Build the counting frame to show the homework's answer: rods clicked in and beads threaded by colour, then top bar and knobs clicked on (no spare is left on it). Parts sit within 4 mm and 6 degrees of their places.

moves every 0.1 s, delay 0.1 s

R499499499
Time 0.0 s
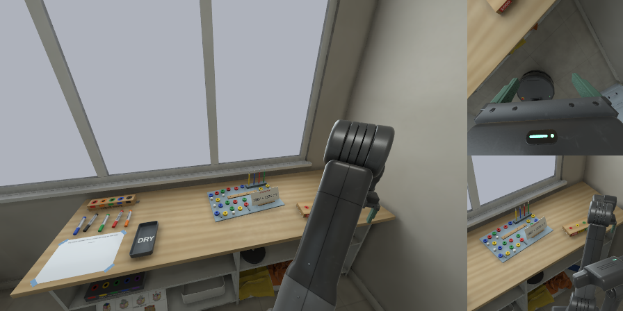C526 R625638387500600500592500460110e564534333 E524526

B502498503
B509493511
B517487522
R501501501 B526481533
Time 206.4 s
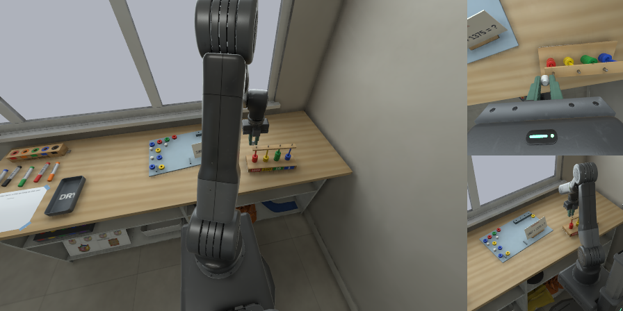C548 R529649401500600500600500508017e502522345 E489549

R508506500
R502504499
R499501499
R499500499
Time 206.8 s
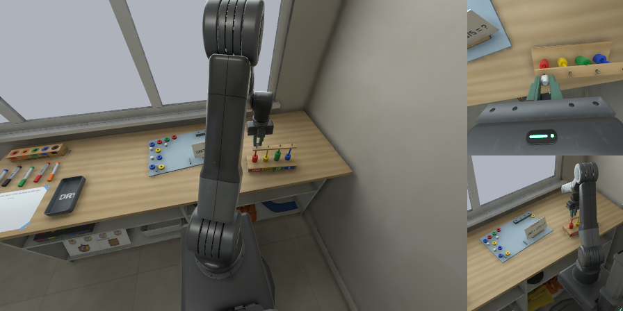C548 R532651402500600500600500508017e503523347 E489549

hold
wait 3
R498499499
hold
hold
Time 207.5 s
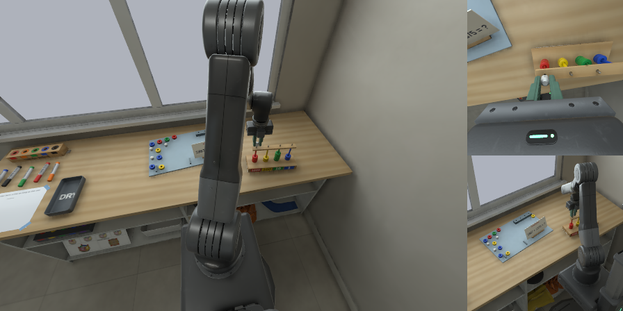C548 R531651402500600500600500508017e503523347 E489549

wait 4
R499501498
R499502498
R499503499
R499505499
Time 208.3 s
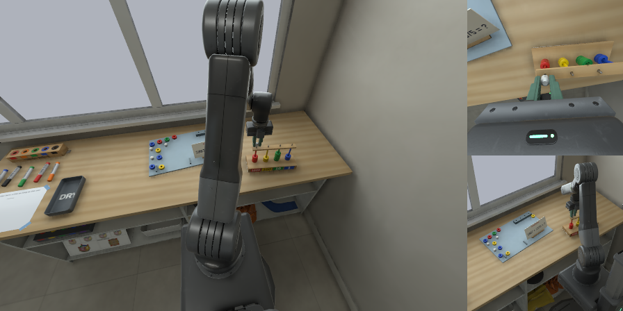C548 R531652401500600500600500508017e503524347 E489549

R499506499
R500507499
R500508499
R500508499
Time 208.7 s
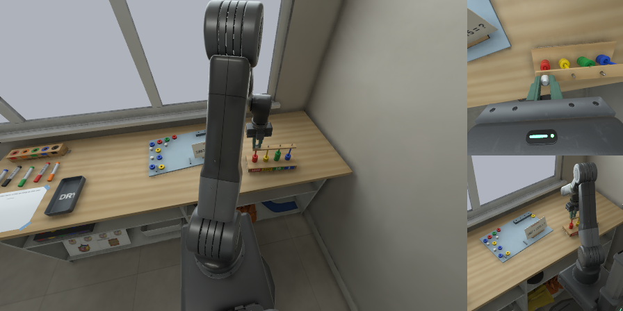C548 R531655401500600500600500508017e504525349 E489549

R499508499
R499510499
hold
hold
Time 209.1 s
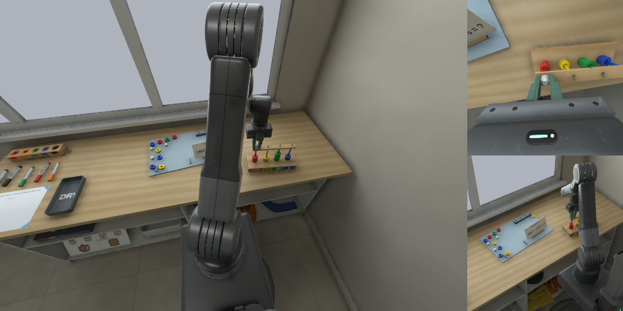C548 R531656402500600501600499508017e504525350 E489549

R499506499
R499503499
R499500499
R499498498
R499497499
